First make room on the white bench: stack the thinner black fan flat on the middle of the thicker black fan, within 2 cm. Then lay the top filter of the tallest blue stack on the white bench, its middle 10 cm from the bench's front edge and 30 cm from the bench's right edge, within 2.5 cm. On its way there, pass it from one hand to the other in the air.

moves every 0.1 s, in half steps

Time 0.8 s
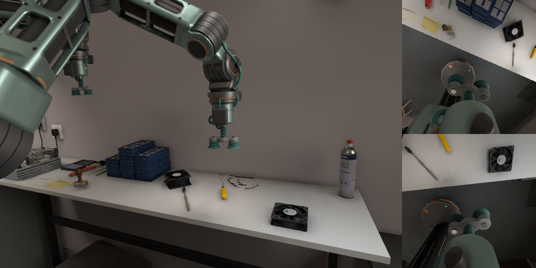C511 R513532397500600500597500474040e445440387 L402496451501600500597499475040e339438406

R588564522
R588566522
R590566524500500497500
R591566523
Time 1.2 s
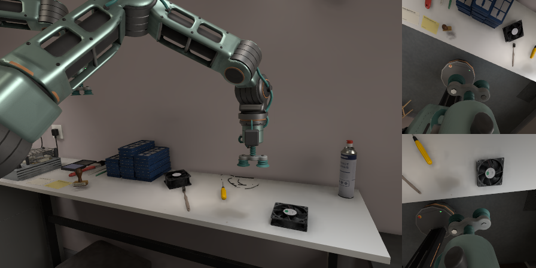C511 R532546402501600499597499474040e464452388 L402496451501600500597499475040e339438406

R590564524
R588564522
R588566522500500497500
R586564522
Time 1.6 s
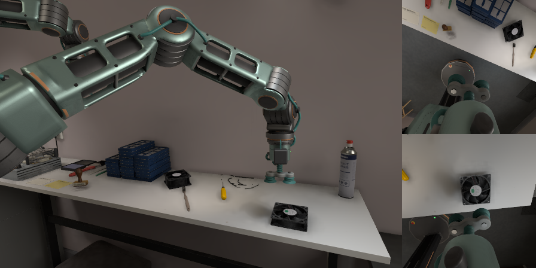C511 R550560407501600499597498474040e482469386 L402496451501600500597499475040e339438406

R581558523
R564544516
R543528510
R522514506
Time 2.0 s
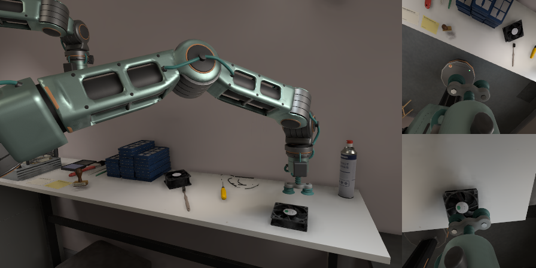C511 R562568410502600499597498474040e494486380 L402496451501600500597499475040e339438406

hold
hold
hold
R500500500
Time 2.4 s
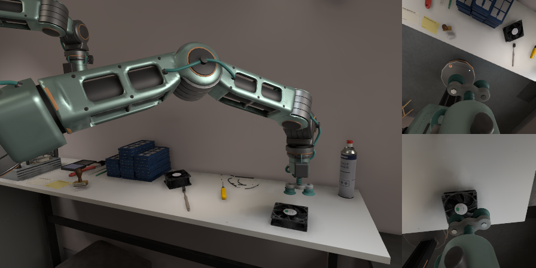C511 R563568410502600499597498474040e495488379 L402496451501600500597499475040e339438406

R500508500
R500520500
R500540497
R504556495499500498460
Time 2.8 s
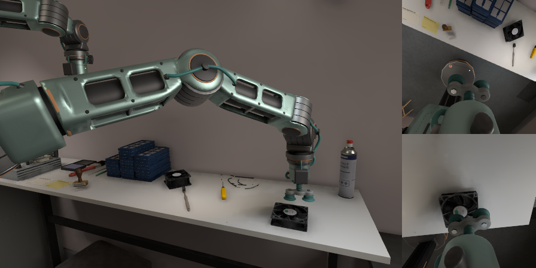C511 R563574409502600499597498474040e495491380 L402496451501600500597499475040e339438406

R502556496
R502546499
R500532500
R499522498
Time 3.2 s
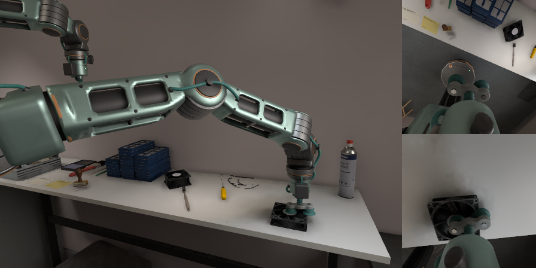C511 R563583409503600499597497474000e497498380 L402496451501600500597499475040e339438406

hold
R499514498500500500500
hold
R502512499
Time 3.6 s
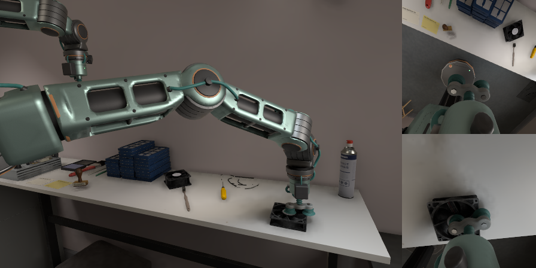C511 R563583409503600500597498474000e497498380 L401496451501600500597499475040e339438406

R502510499
R500498500
R497482502
R489450511
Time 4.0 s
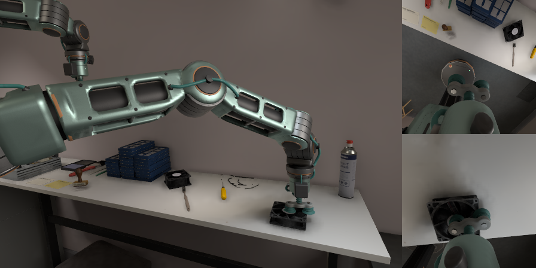C511 R563581409502600500597498474000e496497380 L402497451500600500597499475040e339438406

R474422522499504498500
R451424541499510498500
R430448557499516498500
R417474569499520498500
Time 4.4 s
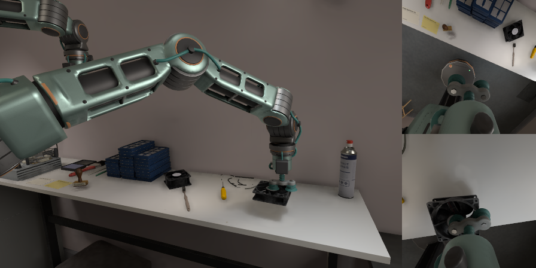C511 R551568419502600500594498466000e489482386 L402496451501600500597499475040e339438406

R412492573497522500500 L502502503
R411498572497520500500 L500508510500496500500
R410498573499520498500 L500518520502490499500
R410500573499522498500 L502534542500482497500
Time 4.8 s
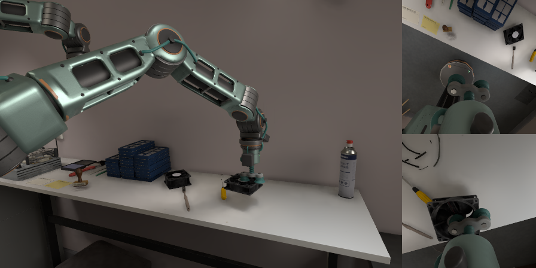C511 R532567434502600499588498452000e476475396 L402499454501600500598499479040e339439408

R411500574499522498500 L505548562500474497500
R411500574499522498500 L506562576502466496500
R413500573499522498500e445494537 L507568583502462496500
R411498572499522498500 L505570585501462494500
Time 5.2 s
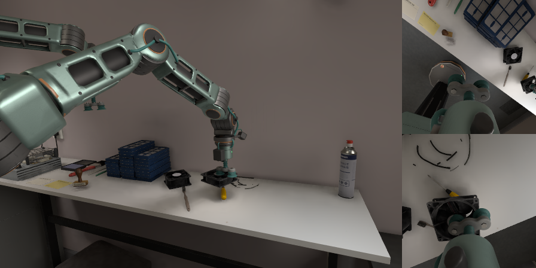C511 R514567449502600499579498438000e465472403 L403512471503600501600497504040e343449418

R411498572499520498500 L505570585501462494500
R410498573497520500500 L508570585504462495500
R413500573497522500500 L508568585504462495500
R412500573499522498500 L509570587504462495500
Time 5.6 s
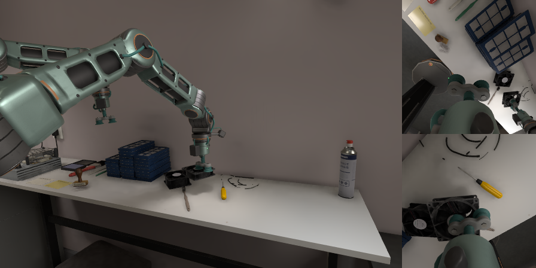C511 R495567465502600498568497427000e456473409 L404527488506600503595493531040e350465428

R413500570499520498500 L506568586502462496500
R416500568499520498500 L507564581502464496500e528602529
R424498562500518500500 L507556571502468496500e515598526
R443498544500512500500 L505542552502478496500
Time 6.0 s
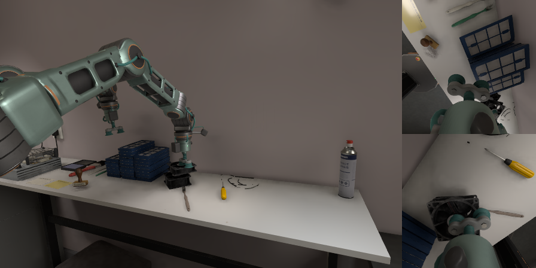C511 R478567478502600498558498418000e448476414 L405540504508600504585491553040e356487434

R465498527500508500500 L503526533502486496500
R486498511 L502510516503492498500
R497498502497502500500
hold
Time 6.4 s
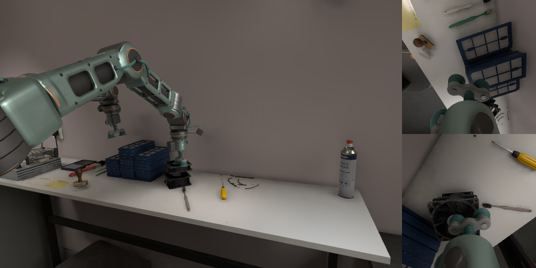C511 R475567481501600498555498417000e447478415 L406542507509599506582490557040e357495436

hold
R498508501 L502508499e499494498
R497516502 L505518496e497490500
R494522502 L509536495e497496502
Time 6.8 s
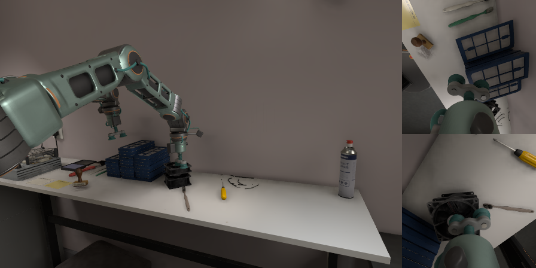C511 R475569481501600498555497417000e447480416 L406544507509599506582489556040e356494436

R495524504 L511550494500500500460
R497522502 L508552494
R500518500500500500530 L505546496
L502534499
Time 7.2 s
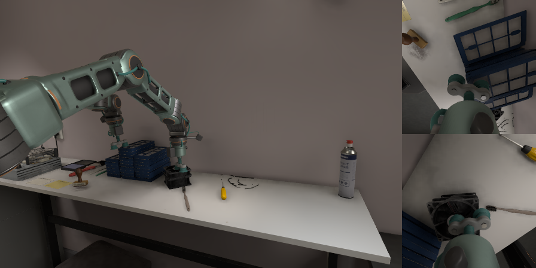C511 R474573482501600499555498417000e447482417 L408555506509599506582490557000e357497436

L500522500
L501512502
hold
hold
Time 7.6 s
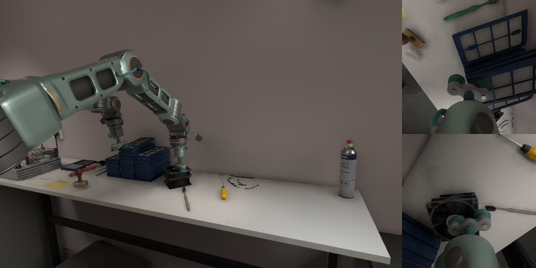C511 R474573481501600498555498417040e447483417 L408556506510599508581488557000e356497436

hold
hold
R501504502 L498510497
hold
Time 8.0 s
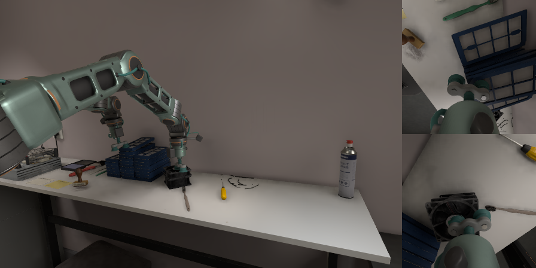C511 R474574481501600498555498417040e447483417 L408556506510599508581487557000e356497436

R501504502
hold
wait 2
R500490500 L495496494
R499476498 L493484488495502504500
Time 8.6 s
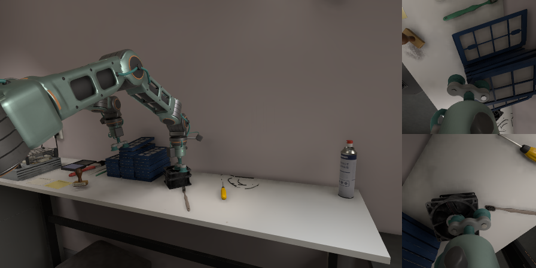C511 R474573481501600498555497417040e447482417 L408555506510599507582487556000e356496436

R496450495 L488466479496510505500
R495424491 L483452468496518505500
R492404486500498500500 L481462462496528505500
R489396486500496500500 L480484465498536507500
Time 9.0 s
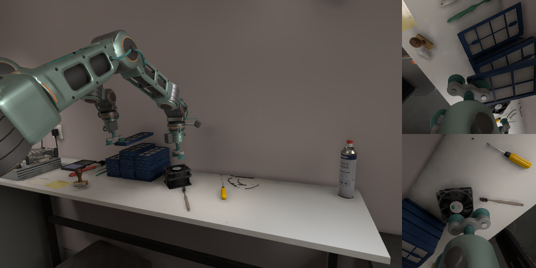C511 R473556479501600498556498417040e445472413 L405548500510599506589488543000e352481436

R479400489500488500500 L483498468496538508500
R468412492500478500500 L484500469496538508500
R458440492498470501500 L485498471498538507500
R454466496498466501500 L484498469498540507500
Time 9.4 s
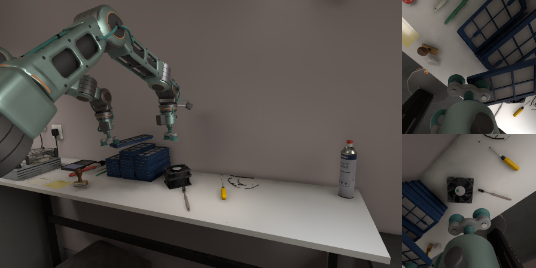C511 R467541477502600498567498426040e440459407 L403548494509600503597490520000e347473435

R452486500501464502500 L484498469499540508500
R453496501501464502500 L485500471499538508500
R453498501500462503500 L485498471499538508500
R454496500498464501500 L485498471499538508500
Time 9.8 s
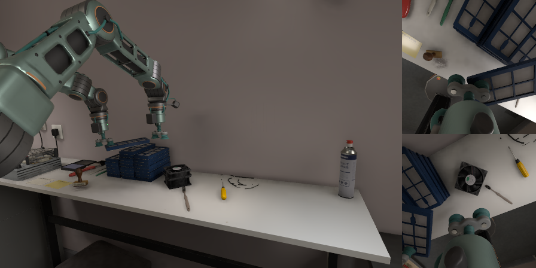C511 R457539477501600499584498446040e433456407 L400547488507600501599493492000e345466432

R453496501501464502500 L485498471499538508500
R453498501501464502500 L485498471499538508500
R453498501501462502500 L485498471499536508500
R453496501501462502500 L488498474501532507500
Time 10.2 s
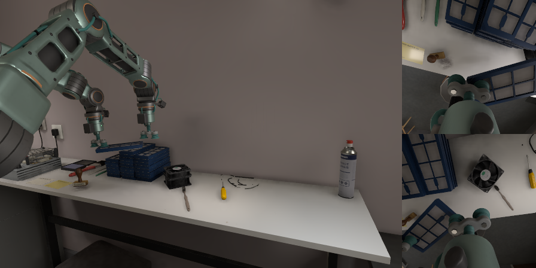C511 R446539477501600500596499474040e427455407 L397547481504600498593495462000e344461429

R452496500501464502500 L491500482501524507500
R453496498498464501500 L496500488501514504500
R457498500498466501500e468502502 L498500494502508506500
R464498503501470502500e471504502
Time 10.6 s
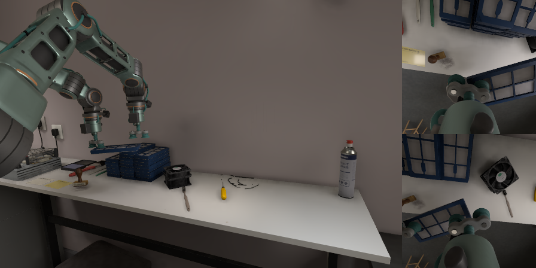C511 R437538477501600500600499496040e420454406 L396547479503600497589496454000e344459428

R473498501501478502500
R482498499500486500500 L500498500502500506500
hold
L500500500504500505500
